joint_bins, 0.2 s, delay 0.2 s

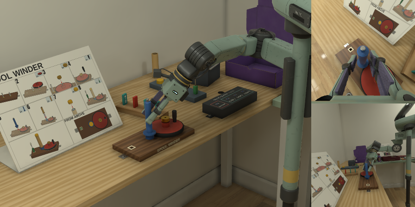R joints -6 89 -80 129 -117 74 54, 367 505 100, 7 64 -76, 99 -11 1, 36. Torso joints 615. Base. Camera -1115 682 796, 91 -12 -40, -15 -99 -5

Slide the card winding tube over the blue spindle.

150 126 134 131 136 127 116 112 128 128 128 128
